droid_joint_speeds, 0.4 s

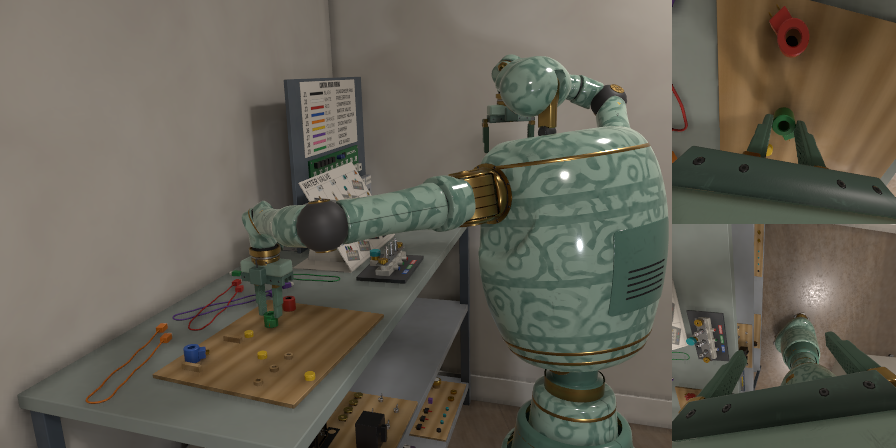R joints 139 50 -95 107 -108 135 -135, 408 -236 332, 0 0 -100, -57 -82 0, 110. L joints 87 89 -86 97 118 -97 -22, 405 539 46, 1 0 -100, -87 -50 -1, 31. Torso joints 285. Base. Camera -746 1047 537, 83 -50 -23, -53 -85 -6

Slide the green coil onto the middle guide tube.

[0.00, 0.00, 0.00, 0.00, 0.00, 0.00, 0.00, 0.00, 0.05, 0.01, 0.07, 0.03, 0.08, -0.15, 0.10, 1.00, 0.000, 0.000, 0.000, 0.000]
